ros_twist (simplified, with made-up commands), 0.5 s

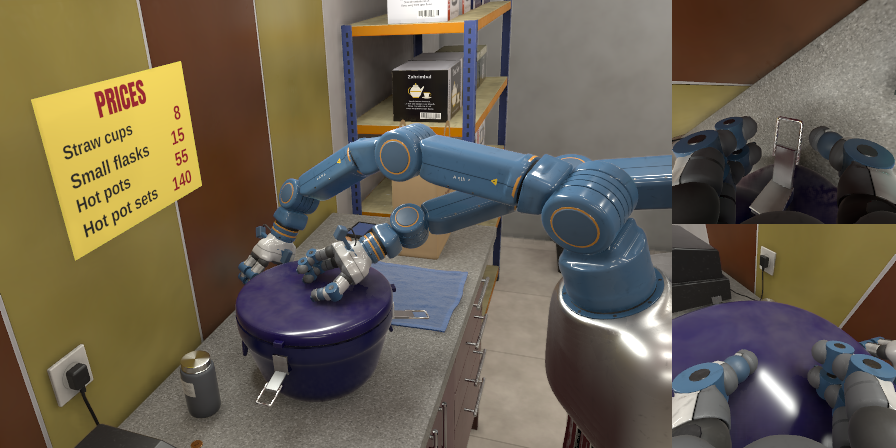R 261 597 204, -10 92 -38, 97 17 17, 49, tips 0 -37 116, 15 35 117, -15 35 118. L 453 703 119, -8 49 -87, 52 -72 -45, 46, tips 0 35 116, 15 -34 117, -15 -34 117. Camera -752 674 757, 91 -12 -39, -15 -99 -7

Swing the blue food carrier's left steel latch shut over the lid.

right_twist: {linear: {x: -0.001, y: 0.001, z: -0.002}, angular: {x: 0.00, y: 0.00, z: 0.00}}
right_gripper: {position: 0.049}
right_thumb: {thumb_x: 0.000, thumb_y: 0.000, thumb_z: 0.000}
right_index: {index_x: 0.000, index_y: 0.000, index_z: 0.000}
right_middle: {middle_x: 0.000, middle_y: 0.000, middle_z: -0.002}
left_twist: {linear: {x: -0.008, y: 0.037, z: -0.074}, angular: {x: 0.00, y: 0.00, z: 0.00}}
left_gripper: {position: 0.011}
left_thumb: {thumb_x: 0.000, thumb_y: -0.027, thumb_z: -0.002}
left_index: {index_x: 0.000, index_y: 0.026, index_z: 0.001}
left_middle: {middle_x: 0.000, middle_y: 0.026, middle_z: 0.001}
